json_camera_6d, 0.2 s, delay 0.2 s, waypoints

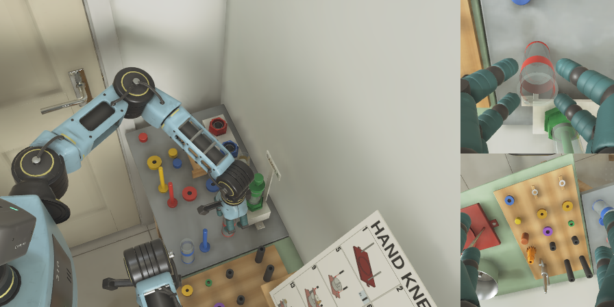R -150 297 1012, -5 52 85, -8 -85 51, 112, tips 19 -66 131, 19 66 131, -19 66 131, -19 -66 131. L -1 172 1314, -6 52 85, -39 -80 46, 32, tips 19 24 131, 19 -24 131, -19 -25 131, -19 25 131. Base. Camera 1308, 5 -52 -85
{"right": {"position": [-0.150, 0.297, 1.012], "rotation": [-0.995, 0.045, -0.089, -0.084, -0.854, 0.513], "gripper": 0.112, "thumb": [0.019, -0.066, 0.131], "index": [0.019, 0.066, 0.131], "middle": [-0.019, 0.066, 0.131], "ring": [-0.019, -0.066, 0.131]}, "left": {"position": [-0.001, 0.172, 1.314], "rotation": [-0.920, 0.306, -0.246, -0.388, -0.800, 0.457], "gripper": 0.032, "thumb": [0.019, 0.024, 0.131], "index": [0.019, -0.024, 0.131], "middle": [-0.019, -0.025, 0.131], "ring": [-0.019, 0.025, 0.131]}, "base": [0.000, 0.000, 0.000]}

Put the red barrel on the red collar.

{"right": {"position": [-0.151, 0.297, 1.012], "rotation": [-0.995, 0.045, -0.088, -0.084, -0.855, 0.513], "gripper": 0.112, "thumb": [0.019, -0.066, 0.131], "index": [0.019, 0.066, 0.131], "middle": [-0.019, 0.066, 0.131], "ring": [-0.019, -0.066, 0.131]}, "left": {"position": [-0.003, 0.184, 1.333], "rotation": [-0.923, 0.301, -0.238, -0.380, -0.802, 0.461], "gripper": 0.016, "thumb": [0.019, 0.015, 0.131], "index": [0.019, -0.016, 0.131], "middle": [-0.019, -0.017, 0.131], "ring": [-0.019, 0.017, 0.131]}, "base": [0.000, -0.001, 0.000]}
